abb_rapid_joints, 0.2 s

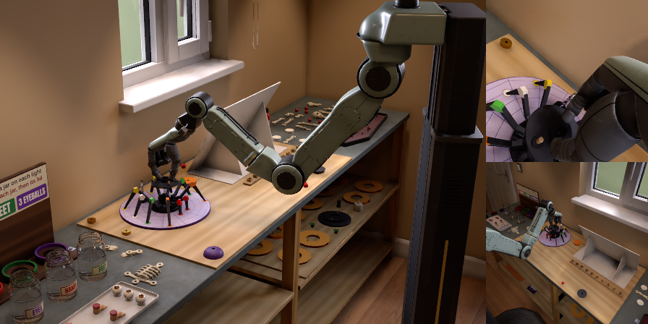R joints 13 31 98 0 -96 5, 711 -120 125, -4 6 -100, 96 -28 -6, 12, tips 19 35 148, 21 78 150, 8 54 76, -13 51 67. Torso joints 548. Base. Camera 281 1857 979, 9 -92 -37, -100 -10 1
MoveAbsJ [12.9,30.9,98.4,0.3,-95.5,4.6], vmax, fine, tool0;
g_MoveTo 11.9;
Set_thumb [19.4,35.0,148.2];
Set_index [20.9,78.0,149.9];
Set_middle [7.9,54.0,75.7];
Set_ring [-13.4,51.0,67.2];
Set_torso [548.3];
Set_base [0.0,0.0,0.0];

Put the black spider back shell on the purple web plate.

MoveAbsJ [12.8,30.6,97.6,0.3,-93.8,4.8], vmax, fine, tool0;
g_MoveTo 0.0;
Set_thumb [21.2,48.1,145.1];
Set_index [22.7,64.7,146.4];
Set_middle [7.9,53.9,76.0];
Set_ring [-13.3,51.0,67.1];
